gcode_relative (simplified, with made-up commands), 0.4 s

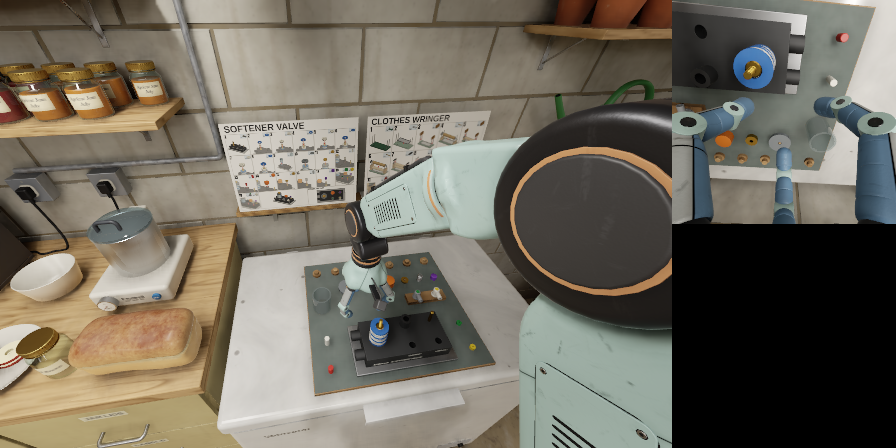R 416 81 164, 1 0 -100, 42 91 0, 67, tips 0 -41 147, 36 21 147, -36 21 147. Base. Camera 56 197 704, 77 -12 -63, -15 -99 0

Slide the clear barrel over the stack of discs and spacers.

G91 G1 X61.8 Y54.0 Z-22.0 A0.2 B0.3 C6.2 S67.4
